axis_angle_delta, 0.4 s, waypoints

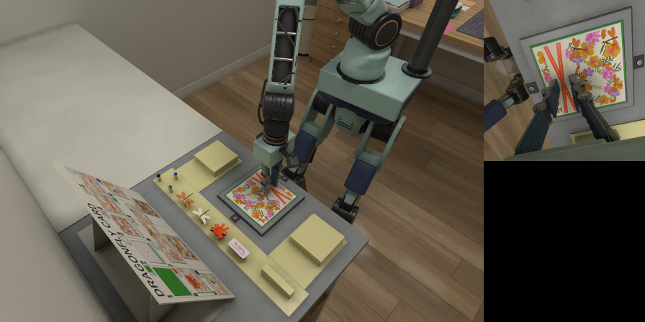R 455 -25 35, 0 0 -100, 99 -11 0, 21. Base. Camera 967 293 778, -52 -43 -74, -64 77 0

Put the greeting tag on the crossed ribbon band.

position: 8.3 2.4 2.6; gripper: 3.6
base: 0.0 0.0 0.0
